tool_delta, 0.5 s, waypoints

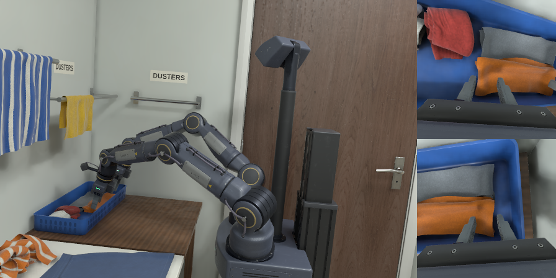R -399 501 1733, -32 95 -1, 9 4 100, 42. L -416 502 1527, -30 92 27, 8 -26 96, 42. Base. Camera 552, 1 13 99, 100 -8 0

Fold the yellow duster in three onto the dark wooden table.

R503499459500507500500 L503506460502507501500 B500500500
